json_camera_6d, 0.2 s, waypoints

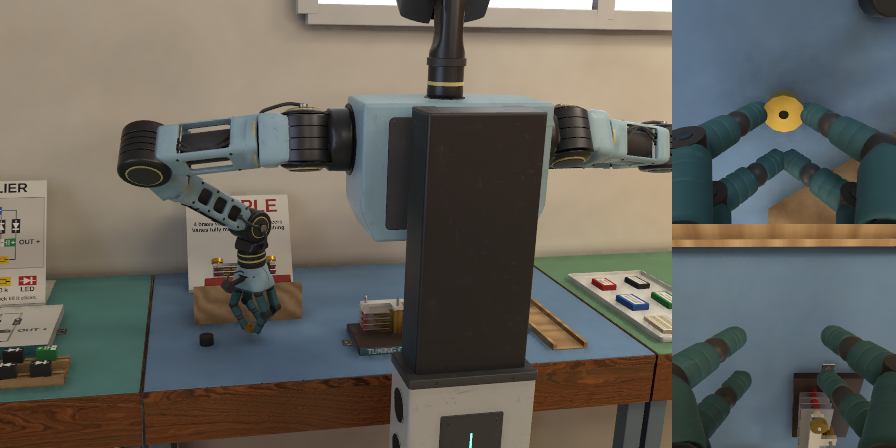R 355 66 1711, -10 96 25, 20 26 -94, 50, tips 18 -33 131, 19 33 131, -19 33 131, -19 -33 131. L -169 208 1624, 3 94 33, -83 -16 54, 20, tips 19 18 130, 19 -18 131, -19 -5 126, -19 5 126. Base. Camera 666, 2 -96 -26
{"right": {"position": [0.355, 0.066, 1.711], "rotation": [0.974, 0.049, 0.220, 0.199, 0.265, -0.943], "gripper": 0.050, "thumb": [0.018, -0.033, 0.131], "index": [0.019, 0.033, 0.131], "middle": [-0.019, 0.033, 0.131], "ring": [-0.019, -0.033, 0.131]}, "left": {"position": [-0.169, 0.208, 1.624], "rotation": [-0.559, 0.289, -0.777, -0.829, -0.163, 0.535], "gripper": 0.020, "thumb": [0.019, 0.018, 0.130], "index": [0.019, -0.018, 0.131], "middle": [-0.019, -0.005, 0.126], "ring": [-0.019, 0.005, 0.126]}, "base": [0.000, 0.000, 0.000]}

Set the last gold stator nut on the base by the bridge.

{"right": {"position": [0.355, 0.066, 1.711], "rotation": [0.974, 0.050, 0.220, 0.199, 0.265, -0.943], "gripper": 0.050, "thumb": [0.018, -0.033, 0.131], "index": [0.019, 0.033, 0.131], "middle": [-0.019, 0.033, 0.131], "ring": [-0.019, -0.033, 0.131]}, "left": {"position": [-0.134, 0.163, 1.617], "rotation": [-0.559, 0.288, -0.777, -0.828, -0.162, 0.536], "gripper": 0.005, "thumb": [0.019, -0.003, 0.121], "index": [0.019, 0.015, 0.114], "middle": [-0.019, 0.012, 0.117], "ring": [-0.019, -0.012, 0.117]}, "base": [0.000, 0.000, 0.000]}
